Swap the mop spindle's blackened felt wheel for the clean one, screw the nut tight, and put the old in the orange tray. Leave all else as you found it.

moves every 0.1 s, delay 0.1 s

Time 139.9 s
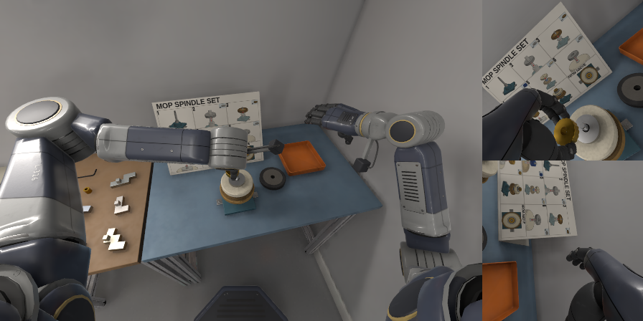C549 R569595363520579558418481554096t515477617i521617618m504618618r487618615l472614595e601612270 L495609335500600500528500404032t515476624i524429625m506429625r489457556l478458551e426553313 E500549

L505499506500487500500e519492504
hold
hold
hold
hold
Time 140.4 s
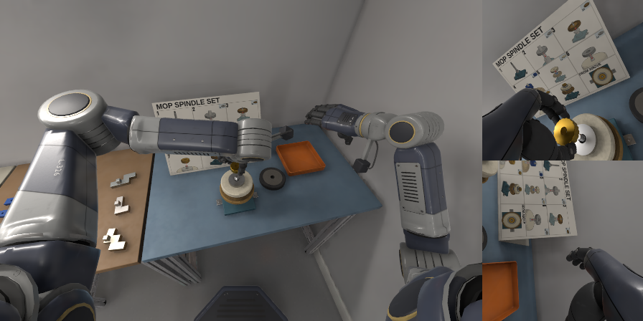C549 R569595363519579558418481554096t515477617i521617618m504618618r487618615l472614595e601612270 L497609338500600500543500410032t515476624i524429625m506429625r489457556l478458551e431551314 E500549

L499507499
L498515499
L498515499
L498511499
L499508499
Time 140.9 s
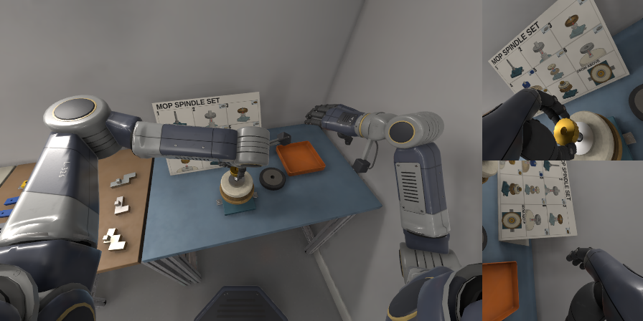C549 R569596363519579558418481554096t515477617i521617618m504618618r487618615l472614595e601612270 L496615338500600500543500410032t515476624i524429625m506429625r489457556l478458551e430555315 E500549

L499506499
L499505499
L499505499
L499507499
L499508499e501501500
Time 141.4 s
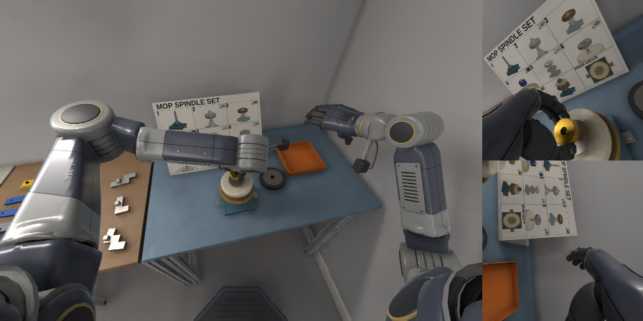C549 R569596363519579558418481554096t515477617i521617618m504618618r487618615l472614595e601612270 L496619338500600500543500410032t515476624i524429625m506429625r489457556l478458551e431557315 E500549

L499505498
hold
L499501499
hold
L499501499500502500500
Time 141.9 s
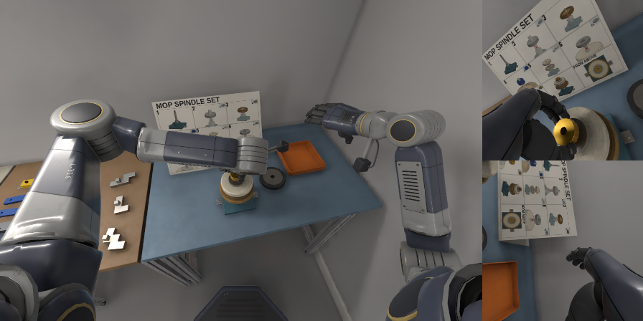C549 R569595363519579558418481554096t515477617i521617618m504618618r487618615l472614595e601612270 L496620338500600500543500410032t515477624i524429625m506430625r489457556l478458551e431556315 E500549

L499501499500510500500
L499501499500521500500
L498501499500535500500e467495489
L498501499500546500500e455492482
L498501499500550500500
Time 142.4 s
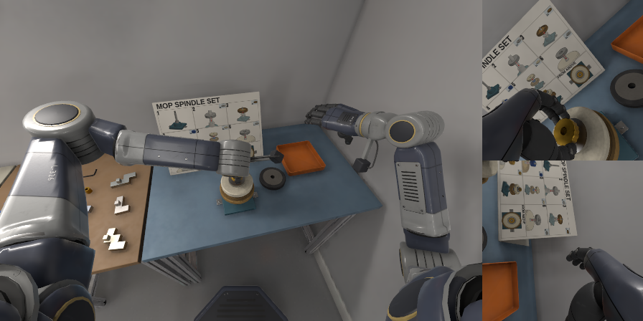C549 R569595363519579558418481554096t515477617i521617618m504618618r487618615l472614595e601612270 L496620338500600500495500400032t515477624i524429625m506430625r489457556l478458551e417554310 E500549

L498501499500549500500e456498476
L498502499500544500500t502473492i497515496e470490480
L498501499500538500500e480489485
L498501499500535500500
L499501500500534499500
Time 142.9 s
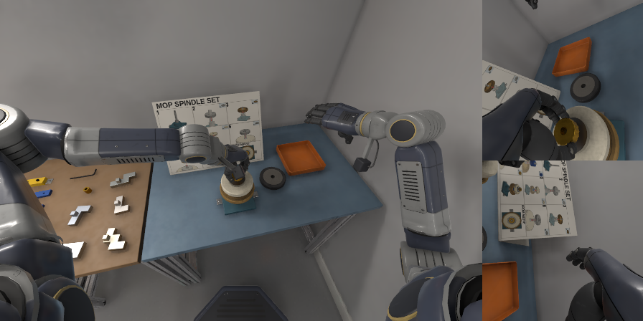C549 R569595363519579558418480554096t515477617i521617618m504618618r487618615l472614595e601612270 L496620338499600500426499433032t516476624i523429625m506430625r489457556l478458551e403550301 E500549

L499501500500533499500
L498501500500533500500e499521501
L499501500500536500500
L499501500500539500500e509530508
L499501500500543500500t500472491i498516496
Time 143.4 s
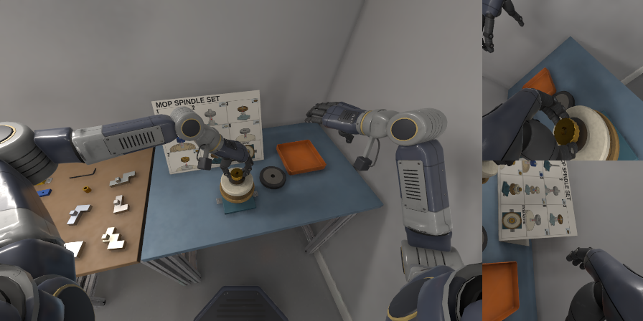C549 R569594363519579558418481554096t515477617i521617618m504618618r487618615l472614595e601611271 L496619338500600500400500493032t517476624i523428625m506430625r489457556l478458551e403562302 E500549

L499502500500547500500e529519518
L499501500500550500500
L499501499500551500500e546505523
L500501499500550501500
L500501499500550501500e553496518
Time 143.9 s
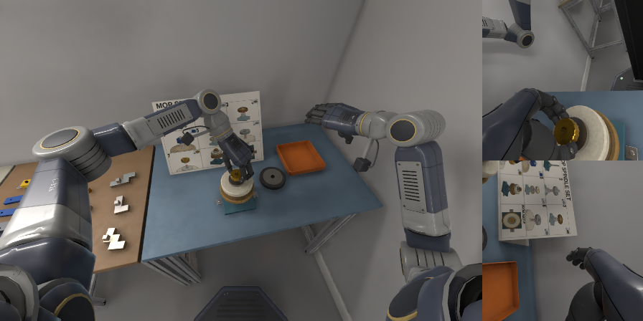C549 R569595363520579558418481554096t515477617i521617618m504618618r487618615l472614595e601612270 L496620338500600501433499574032t516476624i523428625m506430625r489457556l478458551e423568312 E500549

L500501499500545500500
L500501499500535500500
L499501499500522501500t499486496i499508498m501506498e524494504
L499501498t499500500i500501500m500501500
L499501498500501500500t500502500i500499500m500499500
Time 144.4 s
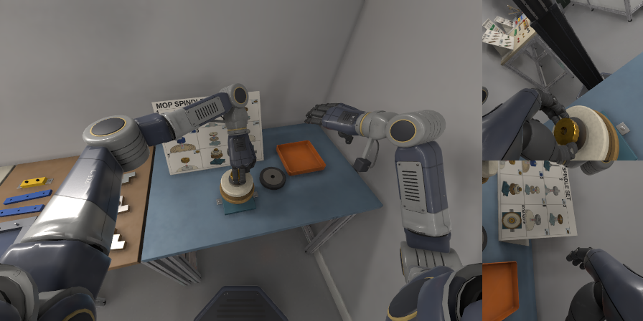C549 R569595363519579558418481554096t515477617i521617618m504618618r487618615l472614595e601611270 L497620338500600500481499598034t516478624i523428625m506429625r489457556l478458551e438565316 E500549

L498501499500498500500t500502500i500497500m500497500
L498501499500493500500t500502500i500496500m500496500
L499500499500483500500t500504500i500495500m500495500r500501502l500501501
L499499498500471500500i500498500r501503503l500500503
L498499498500459499500t499502500m501499500r500502506l500501503e458505489
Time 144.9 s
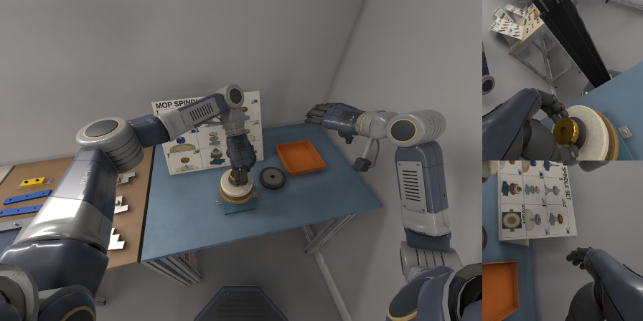C549 R569595363519579558418480554096t515477617i521617618m504618618r487618615l472614595e601611270 L496620338499600500456500590044t516482624i523423625m506423625r490459558l478459552e431567315 E500549

L498499499501452499500i500501500r500501504l501502506
L498498499501450499500r500500503e454501482
L499498499500450499500r500500502l500500503
L499499499500450499500r500500502l500500502e462492479
L500499499501452499500r500500502
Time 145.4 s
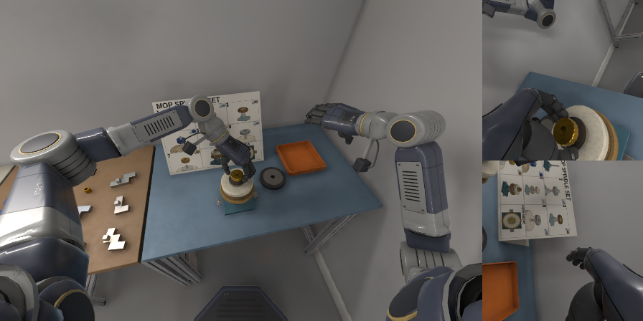C549 R569595363519579558418481554096t515477617i521617618m504618618r487618615l472614595e601612270 L496620338499600500402499518044t515483624i523423625m507424625r490460563l478460558e407566305 E500549

L500498499501458499500r500500502e481466487
L500499498500462499500r500500502
L500499499500465500500
L500499499500468499500e509457498
L500500498500470499500e510469500
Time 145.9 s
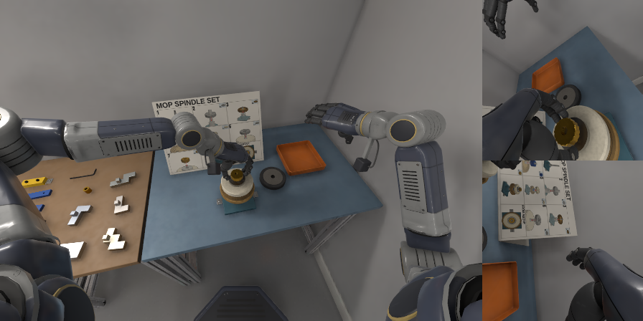C549 R569595363519579558418481554096t515477617i521617618m504618618r487618615l472614595e601612270 L496620338500600500414500450044t515483624i523423625m507424625r490460566l478461559e404545300 E500549

L500500497500469500500e508498505
L500500498500466500500e506515509
L499499500501463500500
L500499500501458500500
L500499500500452500500e538506522
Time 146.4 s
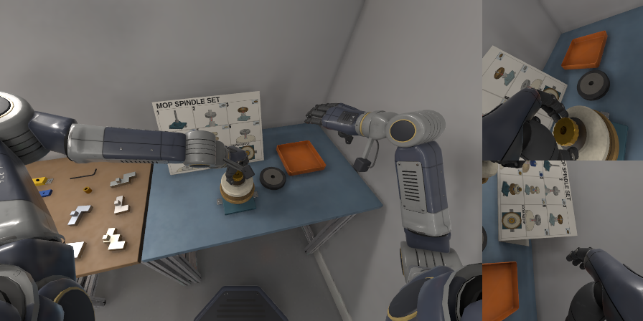C549 R569595363520579558418481554096t515477617i521617618m504618618r487618615l472614595e601612270 L497620338500600500463500407044t515483624i523424625m507424625r490460566l478461559e411547306 E500549

L500499500500449500500e545503522
L500499500501449500500
L500499499500449500500e550509516
L499500498499449500500
L499500498499449501500e547498507
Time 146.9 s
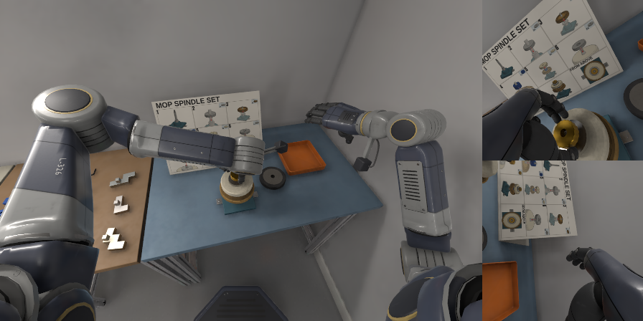C549 R569594363519579558418481554096t515477617i521617618m504618618r487618615l472614595e601611271 L496619338501600501555500416044t515483624i523423625m507424625r490460566l478461559e435551315 E500549

L499501497499449501500e548479501
L499499498500449501500e545473496
L499498498500450500500t500498500i500502500m500501500e538482495
L500498498500457500500t500495500i500505500m500505500e526493496
L499499499499468500500e517500498
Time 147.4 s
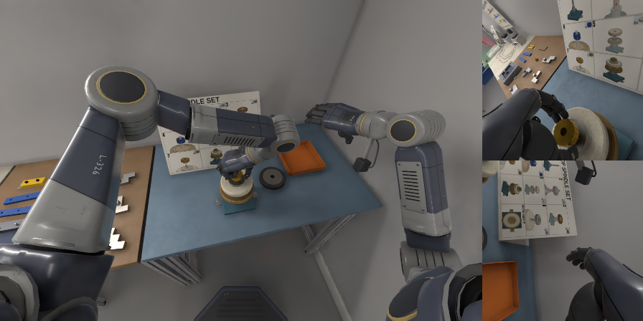C549 R569595363519579558418480554096t515477617i521617618m504618618r487618615l472614595e601612270 L496620338500600501600500493041t515481624i523426625m507425625r490460566l478461559e456542314 E500549

L498500499499482500500t500496500i500505500m500505500
L499500499500493499500t500501500i500502500m500499500
Lt501489498i500505499m499505499l501500500
Lt502473493i499512497m499513496r500500497l501500498
L499500498500501500500t503470491i498515496m499515495
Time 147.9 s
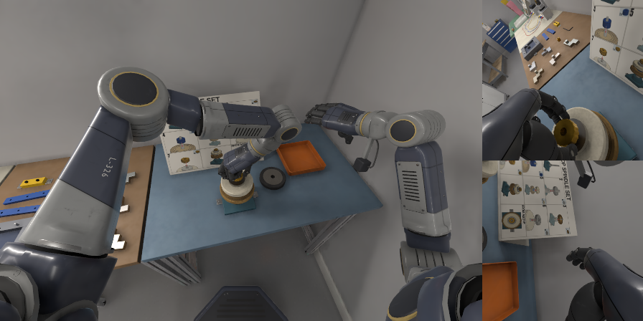C549 R569595363519579558418481554096t515477617i521617618m504618618r487618615l472614595e601612270 L496620338500600500600500510034t515477624i524429625m506428625r490460565l479461559e458542314 E500549

L499500498500508500500t502470491i498516496m500516495r500500497l501500497
L499499498500518500500t502470490i498517495m500517494r500500497e498492498
L499499499500532500500t502467488i498519495m500518494l501500498
L499500499500544500500t502465486m499518493r500500497l500500498e486483496
L499500499500549500500t501469489i498516495m499516494l500500498
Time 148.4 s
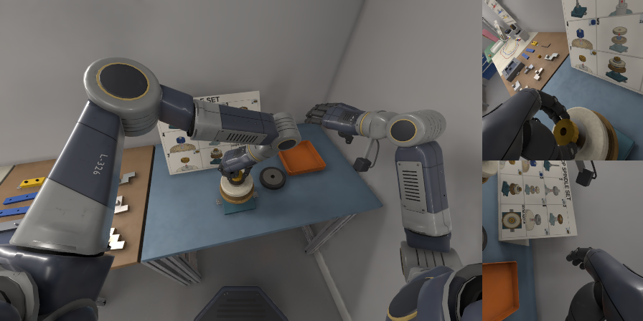C549 R569594363519579558418480554096t515477617i521617618m504618618r487618615l472614595e601611270 L496620338500600500594500465032t516476624i524430625m506429625r490460561l479460555e454537313 E500549

L498500499500550501500r500499497l500500498e470491498
L498500499500550501500t501470490l500499498e460502500
L498500499500550500500t501472491i498515496m500515495r500499498l500499498
L498500499500550499500t501474492i498514497m500514496r500499498e451502493
L498500499500550500500i498513497m500513496l500499499e446510491
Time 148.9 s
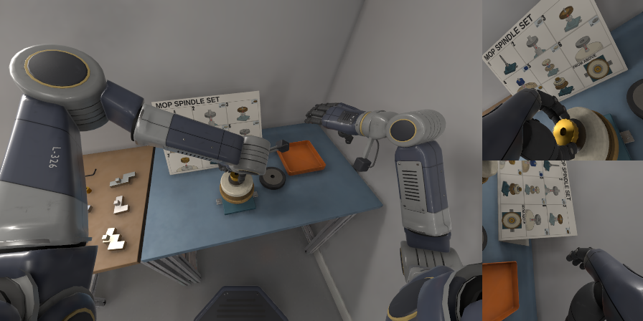C549 R569595363519579558418480554096t515477617i521617618m504618618r487618615l472614595e601611270 L496620338500600500525500403032t516477624i524430625m506429625r490459557l478459552e432535310 E500549

L498500500500551500500t500476493r500499499l500499499
L498500500500551500500t500477494i498513497m500513496r499498499e453502481
L498500500500544499500t500477494i498512497m500512496
L498501500500536499500t500478494
L498501500500532500500e479509491
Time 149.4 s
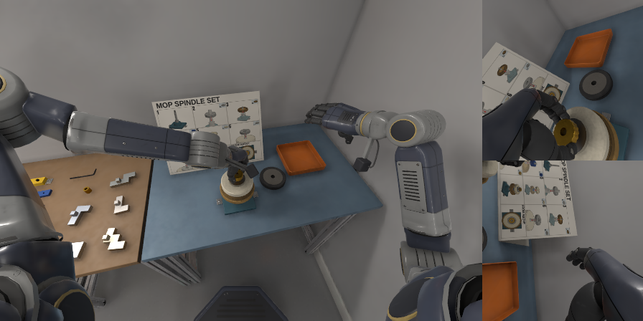C549 R569595363519579558418480554096t515477617i521617618m504618618r487618615l472614595e601611270 L497620338499600500442500418033t515477624i523430625m507429625r490457556l478458551e411536302 E500549

L498501500500531500500t500476493
L498501500499529499500t501474492i499514496m499513495
L498500501499528499500t501473492m499514495
L499500501499529500500e490534502
L499500500500532500500t501472491
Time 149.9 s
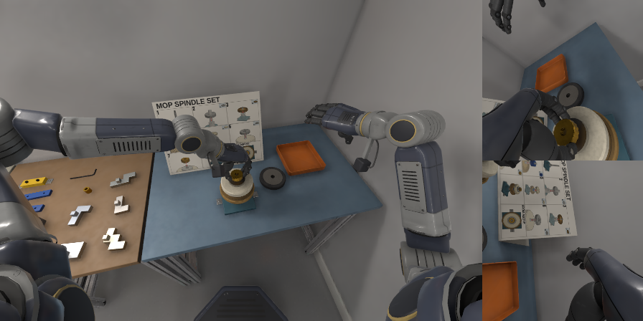C549 R569595363519579558418481554096t515477617i521617618m504618618r487618615l472614595e601612270 L497620338499600500407499463033t516477624i524430625m506429625r490457556l478458551e403547301 E500549

L499500500500535500500
L499500500499538500500e510536511
L499501500499543500500t500473491
L499500500499548500500e533519520
L500500500499551501500
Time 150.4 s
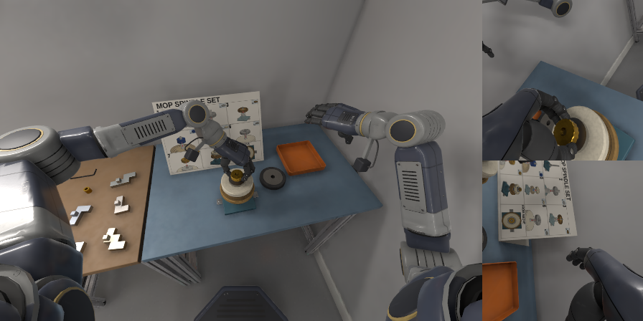C549 R569595363520579558418481554096t515477617i521617618m504618618r487618615l472614595e601612271 L497620338500600501407500538032t515477624i524430625m506429625r490457556l478458551e411564307 E500549

L500500500499551501500e551503523
L500500500499551500500
L500500499500548500500e552496516
L500500499500538501500
L500500499499526501500t500482496i498509498m500509497
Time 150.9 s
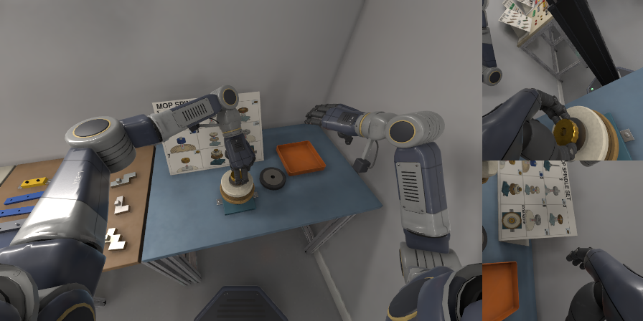C549 R569595363520579558418481554096t515477617i521617618m504618618r487618615l472614595e601612270 L496620338501600501470500595032t515477624i524430625m506429625r490457556l478458551e434564316 E500549

L500500499499513501500t500496499i500502499m500502499
L500500499500502501500t500501500i500499500m500499500
Lt500502500i500498500m500498500
L499500499500494500500t499503500i500497500m500497500
L500500499500485500500t499504500i500496500m500496500r500500501l500500501e489500499
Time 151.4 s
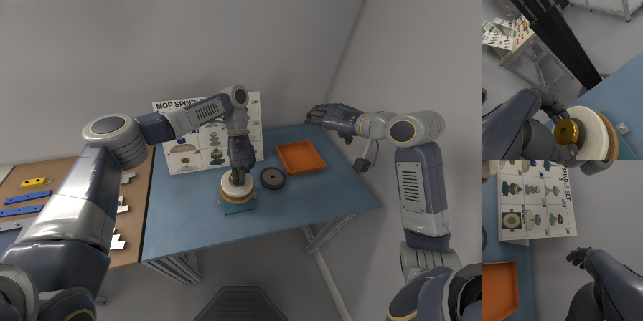C549 R569595363519579558418481554096t515477617i521617618m504618618r487618615l472614595e601612270 L496621338500600500477500597038t516480624i524427625m506426625r490457556l478458551e437565316 E500549

L499499498500475500500i500496500r500501504l500502504
L498499499500463500500i499498500m500499500l500501503
L498499499500453500500r500502506l501502505e454503486
L498499499500450500500r500500504l501500503
L498499498500450499500r500499503l500500503e454497479
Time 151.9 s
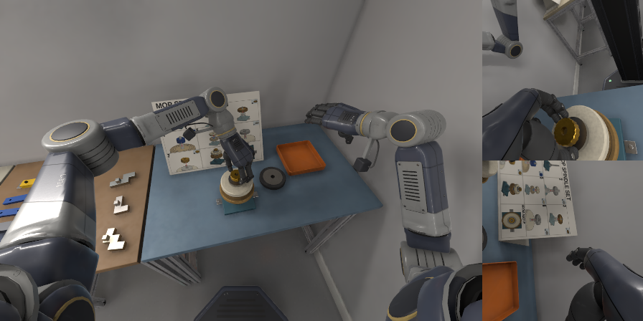C549 R569594363519579558418481554096t515477617i521617618m504618618r487618615l472614595e601611270 L496620338499600500419499558044t515483624i524424625m506424625r490459562l478460557e417565310 E500549

L499499498501449499500r500500502l500500502
L500500499501451499500r500500502e469480481
L500500499501456499500l501500501e481468486
L500499499500461499500r500501501l501500501e492457490
L500499499500465499500r500501501
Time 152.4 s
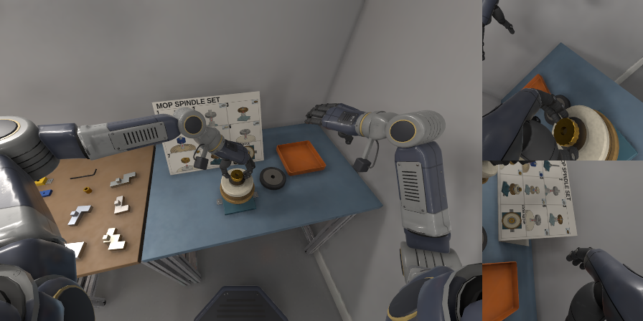C549 R569595363520579558418481554096t515477617i521617618m504618618r487618615l472614595e601612270 L497620338499600500403499476044t515483624i523424625m506424625r490459565l479460559e403551301 E500549

L499500499501469500500
L500500498500473500500e513468499
L500499498500474499500r500500501e508489501
L500500498500471499500e502509505
L500499499500467500500e502529511
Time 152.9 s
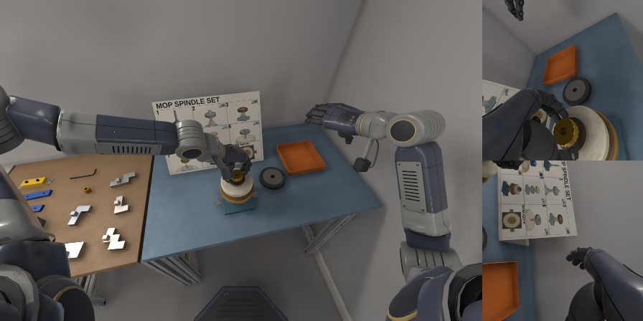C549 R569595363519579558418481554096t515477617i521617618m504618618r487618615l472614595e601612270 L496620338500600500430500429044t515483624i523424625m506424625r490460566l479460559e407539301 E500549

L500499500500464500500e507535515
L499499500501459500500
L500499500501453500500
L501499499500450500500e545505522
L500500499500449500500e551502519
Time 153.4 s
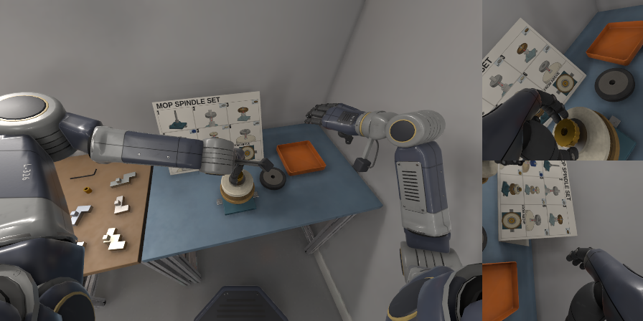C549 R569595363520579558418481554096t515477617i521617618m504618618r487618615l472614595e601612270 L497620338501600500502500400044t515483624i523424625m506424625r490460566l479460559e420549311 E500549

L499500499500449501500e552503516
L499500499500449501500e549506512
L498500498499449501500e548494506
L498501497499449501500e547480500
L499499498500449500500e543477496
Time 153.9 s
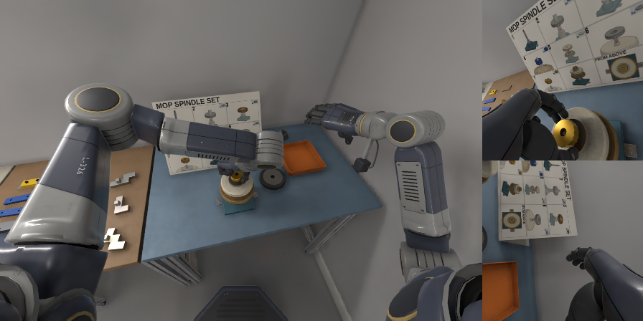C549 R569595363520579558418481554096t515477617i521617618m504618618r487618615l472614595e601612270 L496621338500600500583500445044t515483624i523424625m506424625r490460566l479460559e446547315 E500549

L500498498500450500500t500497500i500502500m500503500e536486495
L500498499499458500500t500495500i500504500m500505500e526496497
L499499499499470500500t500495500i500504500m500505500e517496497
L498500499500483500500t500496500i500504500m500505500
Lt500501500i500504500m500499500
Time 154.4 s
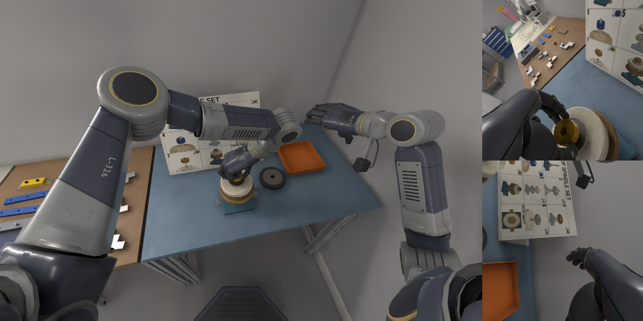C549 R569595363519579558418481554096t515477617i521617618m504618618r487618615l472614595e601612270 L496620338499600500600501509037t515480624i524428625m506428626r490460566l479460559e458542314 E500549

L499500499500499499500i500501500
Lt501486498i499505499m500507498r500500499
L499500498500501500500t503471492i499513497m499515495r500500497l500500497
L499500498500509500500t502473492
L499499499500520500500t502471490i499514496m500515494r500500497l501500497e497491498
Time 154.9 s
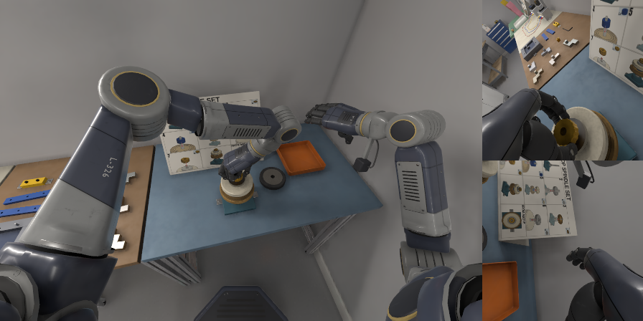C549 R569595363519579558418481554096t515477617i521617618m504618618r487618615l472614595e601612270 L496620338500600500600500505033t516477624i524429625m506429625r490460564l479460557e457542314 E500549

L499499499500533500500t502468489i498516496m500516494r500500497l501499498
L499499499500544500500t501474491i498514496m500514495l501499498e486483496
L498499499500549500500t501475493i498513497r500500497l500500498
L498500499500550500500t501473491i498514496l500500498e466494499
L499500499500550500500t501470490i498515496m500515495r500499497l500500498e457505501
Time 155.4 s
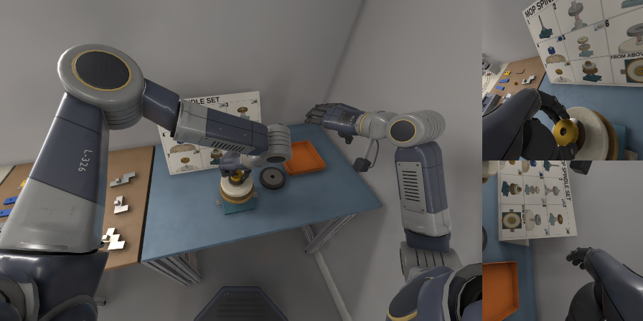C549 R569595363519579558418480554096t515477617i521617618m504618618r487618615l472614595e601612270 L496620338500600500572500431033t516477624i524430625m506429625r490460560l479460554e447534312 E500549

L499499499500550500500t502468489m499516494r500499497l500499498
L498500499500551500500t502469489l500499498e450504493
L498500500501551500500t502470490m500515495r500499498
L498500500500550500500
L498500500500549500500e453499481
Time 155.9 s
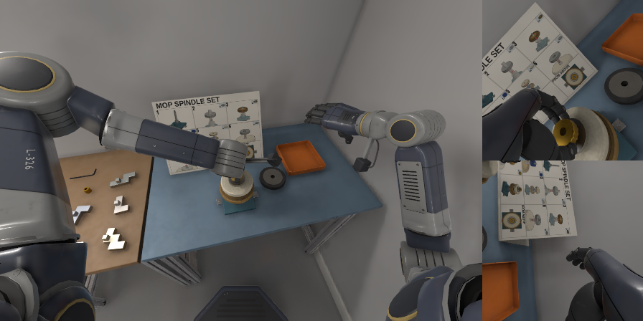C549 R569595363519579558418480554096t515477617i521617618m504618618r487618615l472614595e601612271 L497620338499600500485500401033t516477624i523430625m506429625r490458556l478459551e421536308 E500549

L498500500500544499500t501471491i499514497r499498499
L498500500500536499500e472507487
L499500500499532500500t500473491i498513496m499514495e478513492
L499500500499530500500t500473492i498513497
L498500500500529499500t501474492i498512497m499513495
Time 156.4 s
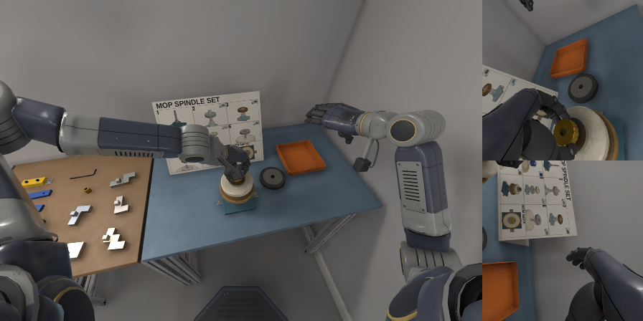C549 R569595363519579558418481554096t515477617i521617618m504618618r487618615l472614595e601612270 L497620338499600500424499435033t515477624i524430625m506429625r489457556l478459551e407539301 E500549

L498500501500528499500e489521499
L499500501500528500500
L499500500500531500500
L499500500499535500500e501543507
L499500501499538500500
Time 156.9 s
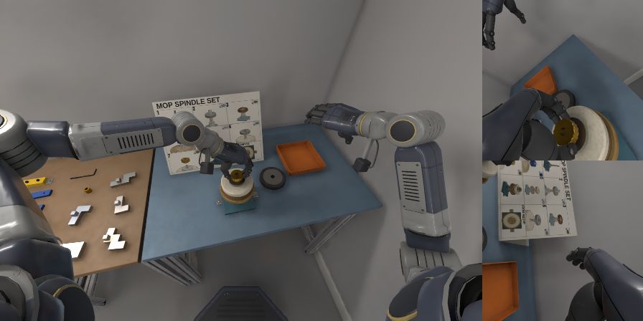C549 R569595363520579558418481554096t515477617i521617618m504618618r487618615l472614595e601612271 L497620338500600501401500488033t516477624i524429625m506429625r489457556l478459551e403556302 E500549

L499500500499544500500e524528517
L500500500499548501500t500473491i498513496m500514495
L500500500499550501500e544512523
L500500500499551500500
L500500499499551500500t500471490i498515496m499515494e553498520
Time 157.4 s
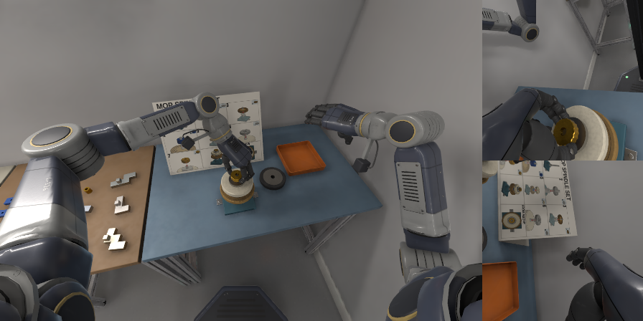C549 R569595363520579558418481554096t515477617i521617618m504618618r487618615l472614595e601612270 L496621338500600501428500570033t516477624i524429625m507429625r489457556l478459551e421566312 E500549

L500500499500548501500t500470490
L500499499500539501500
L500499499499527501500
L500499499499513501500
Le507507500
